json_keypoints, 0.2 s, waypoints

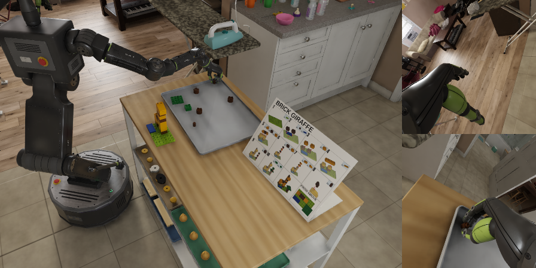R 410 -744 26, -2 -1 -100, 48 -88 0, 10, tips 15 34 125, 24 60 126, 6 57 126, -10 40 66, -21 39 60. L 444 258 335, 0 0 -100, -100 0 0, 96, tips 15 12 123, 21 -106 124, 4 -106 125, -13 -107 122, -28 -104 102. Base. Camera -1135 -978 1070, 71 14 -69, 20 -98 0
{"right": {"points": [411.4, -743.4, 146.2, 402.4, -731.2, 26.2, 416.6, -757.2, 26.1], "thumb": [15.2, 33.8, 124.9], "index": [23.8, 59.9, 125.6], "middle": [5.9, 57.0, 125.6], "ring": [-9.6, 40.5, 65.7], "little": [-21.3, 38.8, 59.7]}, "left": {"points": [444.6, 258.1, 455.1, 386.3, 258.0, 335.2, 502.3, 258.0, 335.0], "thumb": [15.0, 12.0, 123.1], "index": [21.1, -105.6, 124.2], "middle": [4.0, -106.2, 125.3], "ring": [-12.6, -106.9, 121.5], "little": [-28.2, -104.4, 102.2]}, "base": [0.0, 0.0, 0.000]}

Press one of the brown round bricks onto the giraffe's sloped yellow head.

{"right": {"points": [411.4, -743.4, 145.3, 404.6, -735.3, 25.3, 414.2, -752.9, 25.3], "thumb": [16.2, 43.8, 121.9], "index": [22.8, 55.9, 124.6], "middle": [5.9, 54.0, 123.6], "ring": [-9.7, 40.5, 64.7], "little": [-21.3, 38.8, 57.7]}, "left": {"points": [444.8, 257.9, 455.0, 386.6, 257.9, 335.1, 502.6, 257.9, 334.9]}, "base": [0.0, 0.1, 0.000]}
